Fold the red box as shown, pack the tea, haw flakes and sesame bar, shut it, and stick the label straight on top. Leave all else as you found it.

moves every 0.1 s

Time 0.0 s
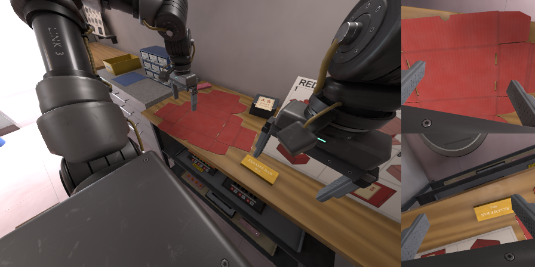C545 R542556282500600500431500573110e586478236 L484575371500600500431500573110e430486344 E547545

hold
E490501
E466503
E432507
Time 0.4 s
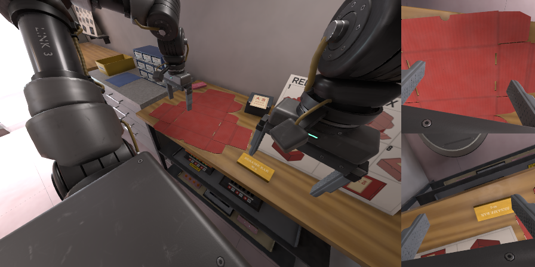C545 R540556284500600500429500570110e586478239 L479575371500600500429500570110e426486341 E545545

E399510
E376513
E369513
E379512
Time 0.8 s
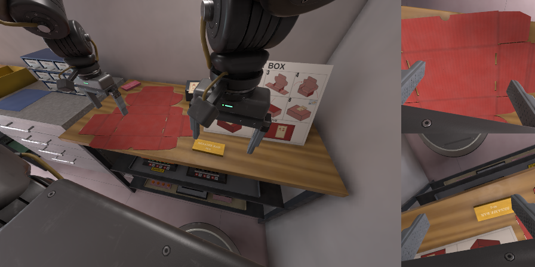C548 R513555296500600500405500532110e573477276 L419574347500600500405500532110e384485298 E519548

E405510
E441506
hold
hold
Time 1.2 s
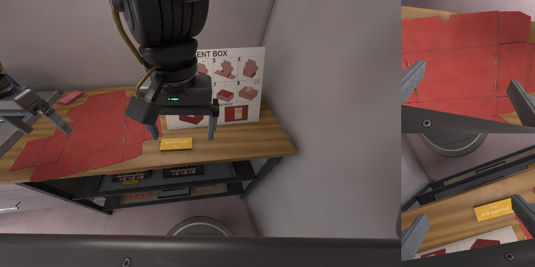C550 R491555297500600500400500500110e555476297 L386573315500600500400500500110e369484257 E500550

hold
hold
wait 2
R500499500 L500499500
R500496500e500497500 L500496500e500497500
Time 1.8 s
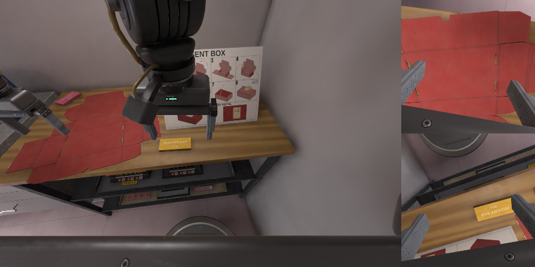C550 R490555297500600500400500499110e554476297 L385573314500600500400500499110e369484256 E500550

R500491500e500491500 L500491500e500491500
R500485500e500484500 L500484500e500484500
R501479500e500479500 L501479500e500479500
R501474499e501476499 L501474500e501476499
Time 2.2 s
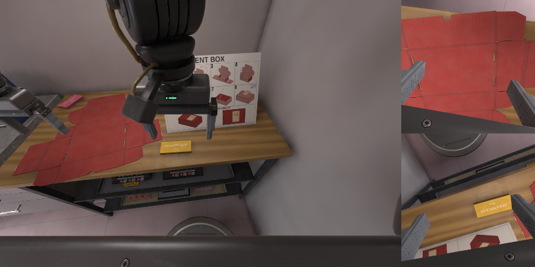C550 R490554297500600500400500499110e555477297 L385573315500600500400500499110e369485256 E500550

R500472499e501475498 L500473499e502475499
R500474500e500476498 L500473500e501476498
R500476500e500477499 L500476500e501477499
R500479500e500478500 L500479500e500478500
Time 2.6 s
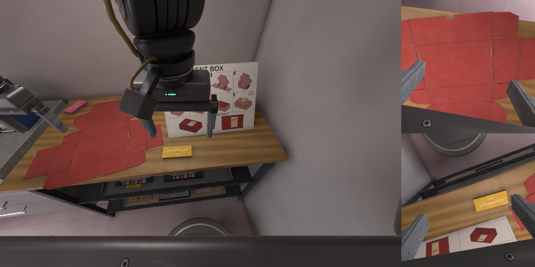C550 R490553297500600500400500499110e555476296 L385571315500600500400500499110e369484255 E500550

R500479500e500478500 L500479500e500478500
R500478500e500478500 L500478500e500478500
R500478500e500478501 L500478500e500478500
R500479500e500478501 L500478499e499478500
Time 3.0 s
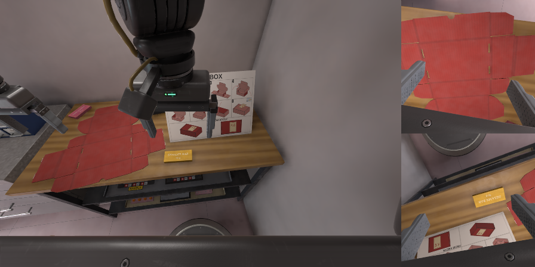C550 R490553297500600500400500499110e555476296 L385571314500600500400500499110e370485255 E500550

R500477500e500477500 L501476500e500477500
R501477500e500478500 L501477500e500478500
R501478500e500478500 L500478500e500478500
R501479499e500478501 L500479500e499479500
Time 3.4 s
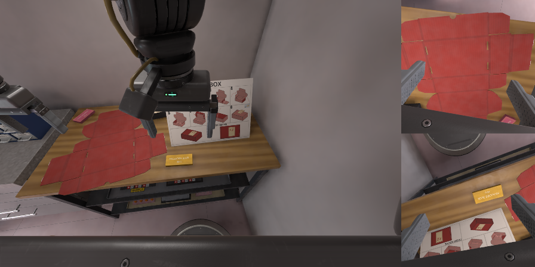C550 R490553297500600500400500499110e555475296 L385571314500600500400500499110e369483255 E500550

R500478500e500478501 L500478500e500478501
R500477500e500478500 L500478500e500477500
R500480500e500479501 L500480500e500478500
R500484499e499480503 L500484500e498481502
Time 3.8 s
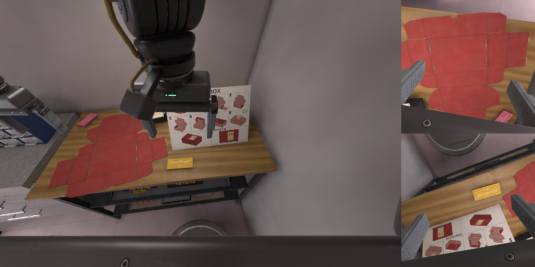C550 R490553297500600500400500499110e555476297 L385572315500600500400500499110e369485255 E500550

R500491500e499487503 L501490500e497488502
Re499494502 Le499495501
hold
hold
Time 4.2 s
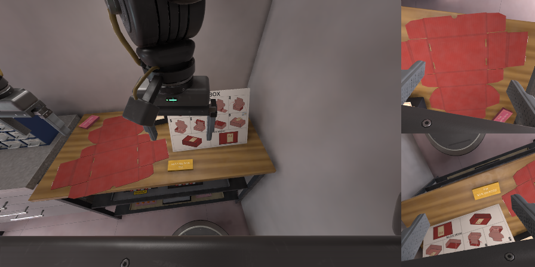C550 R490555297500600500400500499110e554476297 L385573314500600500400500499110e369484256 E500550

hold
L500499499
hold
B500500502
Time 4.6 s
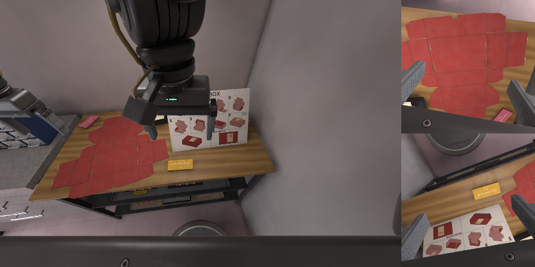C550 R490555297500600500400500499110e554476298 L385573314500600500400500499110e369484256 E500550

R500499500 B500500508
B500500515
B500500523
B500500529
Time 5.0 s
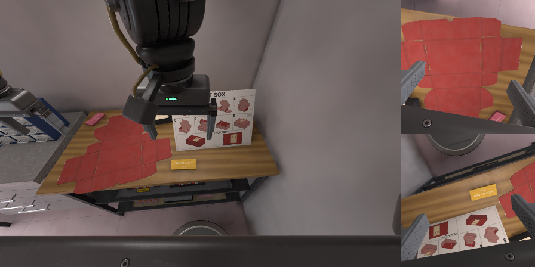C550 R490555297500600500400500499110e555476297 L385573314500600500400500499110e369484257 E500550

L499499499 B500500536
B500500542
B500500548
L500500499 B500500553
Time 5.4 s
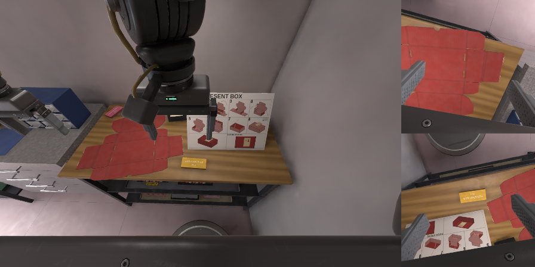C550 R490555297500600500400500499110e556476296 L385573314500600500400500499110e369484258 E500550

R499500499 B500500559
B500500564
L499500499 B500500570
B500500572
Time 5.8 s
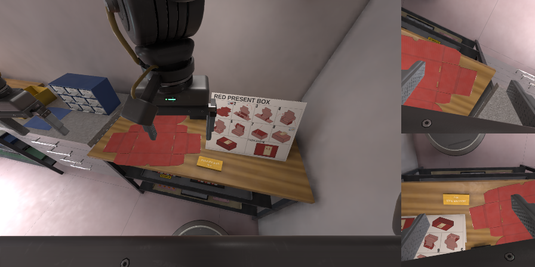C550 R490555297500600500400500499110e556476296 L385573314500600500400500499110e370484259 E500550

B500500577
B500500580
B500500584
L500499499 B500500586
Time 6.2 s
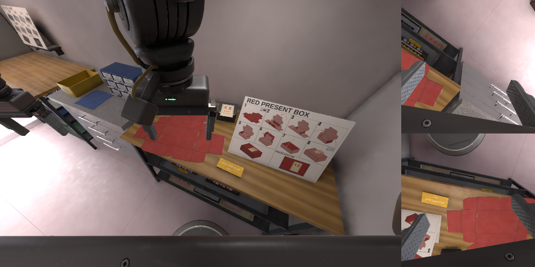C550 R490555297500600500400500499110e557476296 L385573314500600500400500499110e370485259 E500550

B500500588
B500500590
B500500591
B500500590
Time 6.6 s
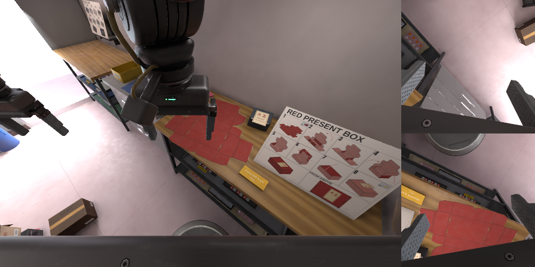C550 R490555297500600500400500499110e557476295 L385573314500600500400500499110e370484260 E500550

B500500590
B500500590
B500500590
B500500587
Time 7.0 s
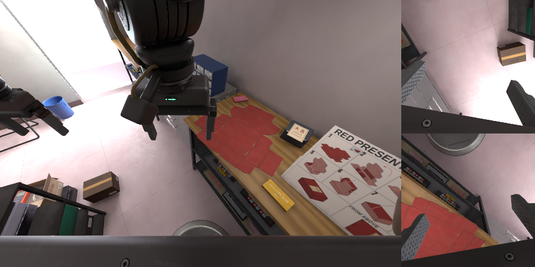C550 R490555297500600500400500499110e554476297 L385573314500600500400500499110e368484255 E500550

B500500584
B500500580
B500500578
B500500573
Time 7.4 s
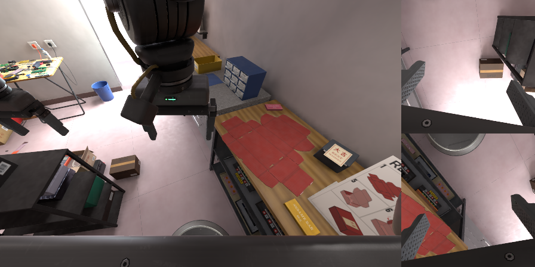C550 R490555297500600500400500499110e554476297 L385573314500600500400500499110e369484255 E500550

B500500570
B500500564
B500500560
B500500554
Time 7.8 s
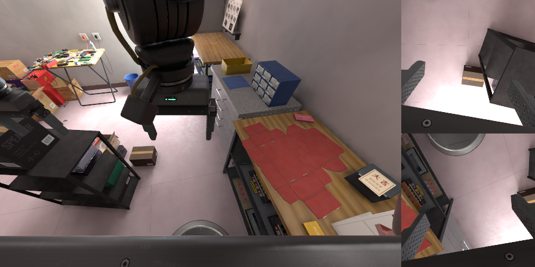C550 R490555297500600500400500499110e556476296 L385573314500600500400500499110e369484258 E500550

B500500549
L501500501 B500500542
B500500536
B500500529
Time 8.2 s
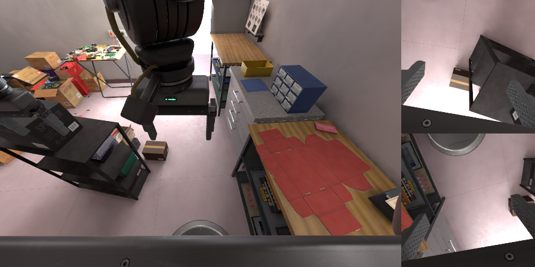C550 R490555297500600500400500499110e554476297 L385573314500600500400500499110e369485256 E500550

L502499500 B500500523
B500500516
R502500500 L502499501 B500500509
L501500501
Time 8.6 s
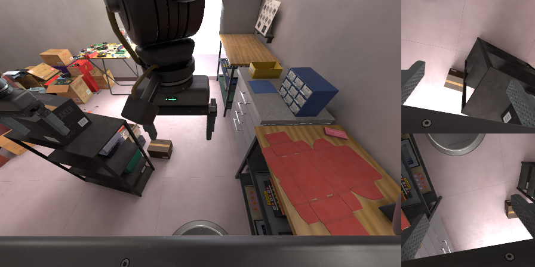C550 R490555297500600500400500499110e555476297 L385573314500600500400500499110e369484256 E500550

hold
hold
hold
hold
B502500500
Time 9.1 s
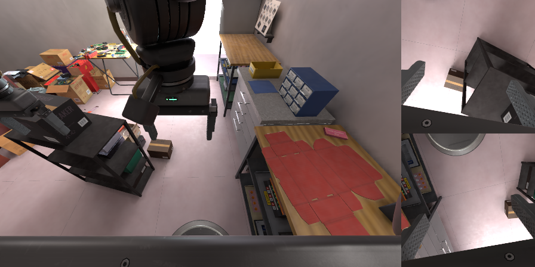C550 R490555297500600500400500499110e555476297 L385573314500600500400500499110e369484256 E500550

B510500500
B522500500
B535500500
B546500500
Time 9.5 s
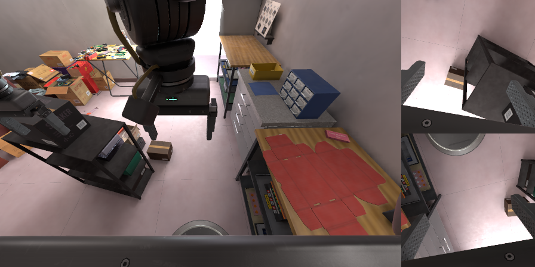C549 R490555297500600500400500499110e554476299 L385573315500600501400500499110e369485257 E500550

B555500500
B562500500
B567500500
B569500500
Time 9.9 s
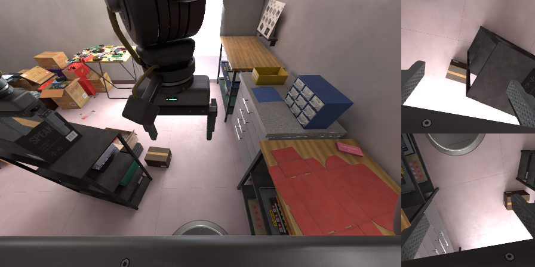C550 R490555297500600500400500499110e554476298 L385573314500600500400500499110e369484256 E500550

B569500501
B566500501
B559500500
B552500500
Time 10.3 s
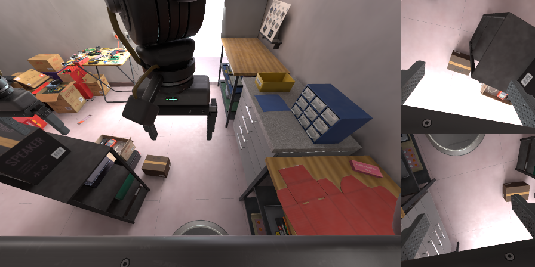C550 R490555297500600499400500499110e555476297 L385573314500600500400500499110e369484255 E500550

B541500500
B530500500
B517500500
B506500499
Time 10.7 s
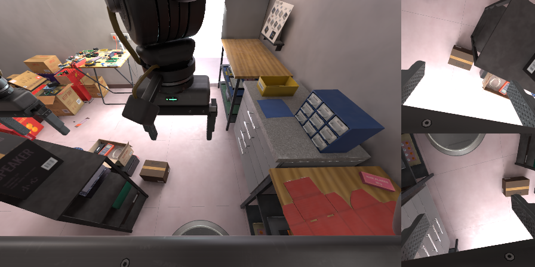C550 R490555297500600499400500499110e554476296 L385573314500600499400500499110e369484255 E500550

B500500494
B499500486
B500500477
L502500503 B500500469
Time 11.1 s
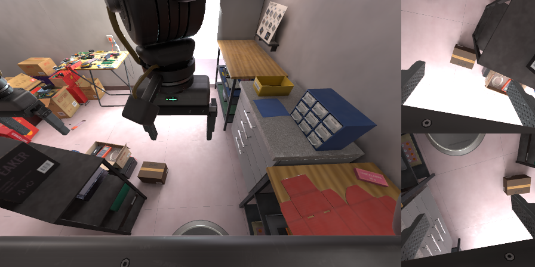C549 R490555297500600500400500499110e555476298 L385573315500600500400500499110e369484257 E500550

B500500461
B500500454
L501499499 B500500448
B500500441
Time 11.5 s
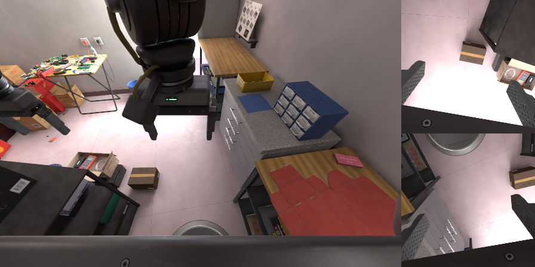C550 R490555297500600500400500499110e555476297 L386573315500600500400500499110e369484256 E500550

R502500500 B500500436
B500500430
L501500501 B500500425
B500500421
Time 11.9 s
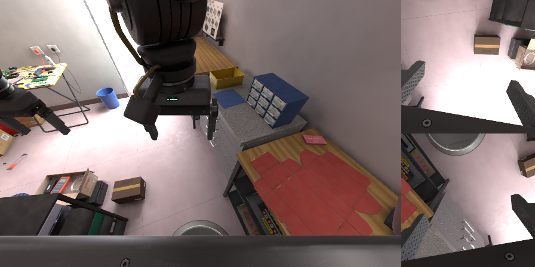C550 R491555297500600500400500499110e555476297 L386573315500600500400500499110e369484256 E500550

B500500417
L501499500 B500500414
B500500412
B500500412
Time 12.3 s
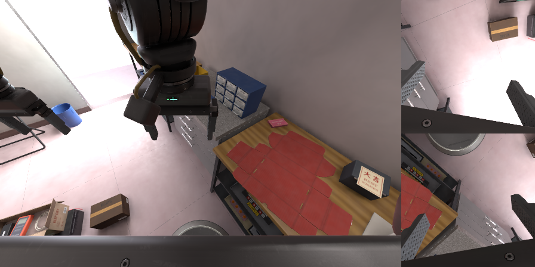C550 R491555297500600500400500499110e555476297 L386573315500600500400500499110e369484256 E500550

L501500500 B500500411
B500500410
B500500412
B500500414
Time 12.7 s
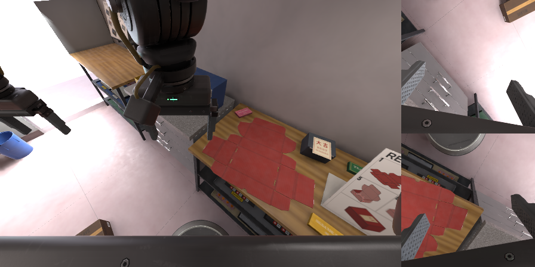C550 R491555297500600500400500499110e555476297 L386573315500600500400500499110e369484257 E500550

B500500416
B500500421
B500500424
B500500428
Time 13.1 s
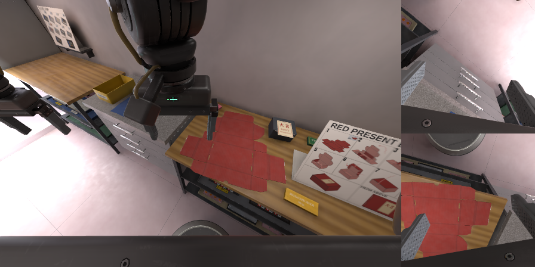C550 R491555297500600500400500499110e557476296 L386573315500600500400500499110e370484260 E500550

L500500499 B500500433
B500500440
L499500499 B500500445
B500500452
